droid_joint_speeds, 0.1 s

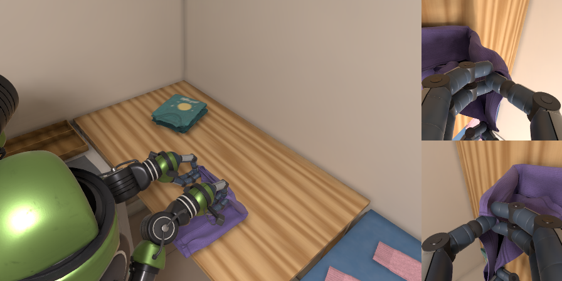R joints -34 -17 134 -59 -36 -126, 513 -60 141, 82 10 -56, -56 1 -83, 0, tips 0 -3 140, 12 7 144, -12 6 144. L joints -33 -17 135 -56 -36 -129, 510 63 143, 82 -10 -57, 57 1 82, 0, tips 0 1 139, 12 -7 144, -12 -5 144. Torso joints 512. Base. Camera 71 -471 819, 53 57 -63, 76 -65 5

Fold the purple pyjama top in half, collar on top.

[-0.20, -0.25, -0.10, -1.01, -0.01, 0.99, 1.00, 0.000, 0.000, 0.000, 0.000, 0.000, 0.000, 0.000, 0.000, 0.000, -0.20, -0.30, -0.10, -1.13, 0.08, 1.09, 1.00, 0.000, 0.000, 0.000, 0.000, 0.000, 0.000, 0.000, 0.000, 0.000, 0.000, 0.000, 0.000, 0.00]
